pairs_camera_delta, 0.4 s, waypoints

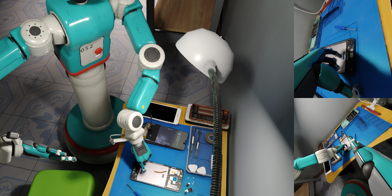R -211 92 628, 60 -56 57, 59 79 16, 19, tips 37 69 49, 18 95 64, 2 101 68, -12 96 64, -26 80 58. L -27 206 828, -5 55 83, -49 -74 46, 41, tips 10 4 77, 10 -66 78, 4 -29 49, -7 -27 44, -14 -26 40. Camera 782, 0 -64 -77

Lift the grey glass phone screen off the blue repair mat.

R: position x=-2 y=+2 z=+0 rotation rx=+1.8 ry=+0.9 rz=-0.1 grip=+1 thumb thumb_x=+0 thumb_y=+0 thumb_z=+0 index index_x=+0 index_y=+0 index_z=+0 middle middle_x=+0 middle_y=+0 middle_z=+0 ring ring_x=+0 ring_y=+0 ring_z=+0 little little_x=+0 little_y=+1 little_z=-2 | L: position x=-3 y=-1 z=+1 rotation rx=+0.3 ry=-0.1 rz=+0.0 thumb thumb_x=+0 thumb_y=+0 thumb_z=+0 index index_x=+0 index_y=+0 index_z=+0 middle middle_x=+0 middle_y=+0 middle_z=-1 ring ring_x=+0 ring_y=-1 ring_z=+0 little little_x=+0 little_y=+0 little_z=+0
